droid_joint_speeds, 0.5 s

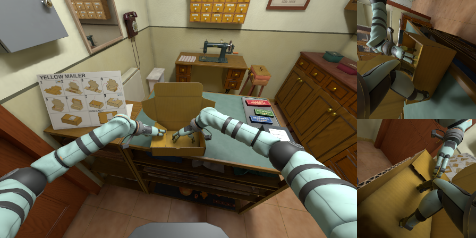R joints 60 30 -58 71 109 -68 -31, 513 -29 13, 1 2 -100, 4 100 2, 81, tips 13 -7 102, 18 89 104, 3 90 105. L joints 43 46 -44 98 85 -53 -43, 527 115 54, 51 -6 -86, 1 100 -6, 49, tips 13 -11 105, 17 -71 105, 3 -74 105. Torso joints 294. Base. Head 0 40. Camera 114 0 566, 72 0 -70, 0 -100 0

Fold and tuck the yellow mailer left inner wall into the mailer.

[0.00, 0.00, 0.00, 0.00, 0.00, 0.00, 0.00, 0.15, 0.000, 0.000, 0.000, 0.000, 0.000, 0.000, 0.000, 0.000, 0.002, -0.01, -0.04, -0.04, 0.00, -0.22, -0.02, 0.11, 0.51, -0.001, 0.016, 0.001, 0.002, -0.007, 0.002, 0.000, 0.012, 0.001, 0.000, 0.000, 0.000, 0.000, 0.00, 0.00]
